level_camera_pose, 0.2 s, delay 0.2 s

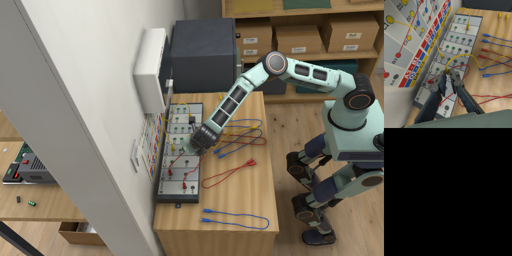R -122 1063 815, -30 82 48, 86 1 51, 12. Base. Camera 2005, -7 75 65, 100 10 0
R470766454470582548586501551012 B500500500

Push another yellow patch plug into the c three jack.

R469767453470582548585500552000
